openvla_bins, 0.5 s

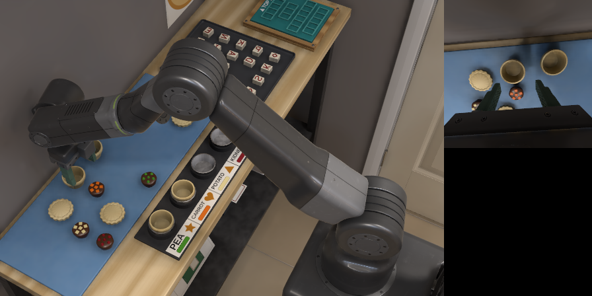R -319 45 1428, 0 61 79, 48 -70 53, 66. Base. Camera 1226, 0 -61 -79

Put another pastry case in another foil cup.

111 129 134 128 128 128 154 128 128 128
